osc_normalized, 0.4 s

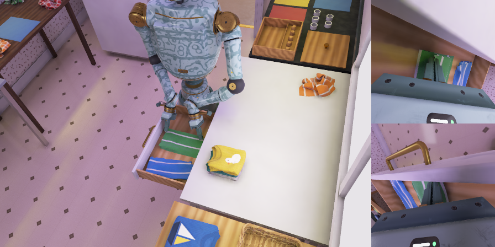R 371 -69 727, 52 -11 -85, -85 5 -53, 2. L 383 152 729, 50 34 -80, 85 -4 52, 2. Base. Camera 1394 569 2279, -55 -27 -79, -30 95 -11

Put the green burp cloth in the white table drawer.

[-0.011, 0.002, 0.000, 0.006, 0.004, 0.000, 1.00, -0.010, 0.001, -0.001, 0.000, 0.000, 0.000, 0.99, 0.000, 0.000, 0.000]
